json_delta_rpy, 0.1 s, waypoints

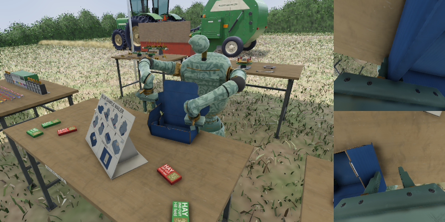R 633 -160 121, 1 -1 -100, 8 -100 1, 50. L 566 135 21, -39 -2 -92, 9 -100 -1, 9. Base. Camera 1502 523 623, -77 -49 -42, -52 85 -4

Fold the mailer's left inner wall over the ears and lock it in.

{"right": {"position": {"x": -2.0, "y": 50.8, "z": -5.0}, "rotation": {"roll": 0.1, "pitch": 0.2, "yaw": 0.0}, "grip": 0.46}, "left": {"position": {"x": -3.1, "y": 1.0, "z": -6.8}, "rotation": {"roll": 0.7, "pitch": 2.5, "yaw": -0.8}, "grip": 0.00}, "base": {"forward": 0.0, "left": 0.2, "turn_left": 0.0}}
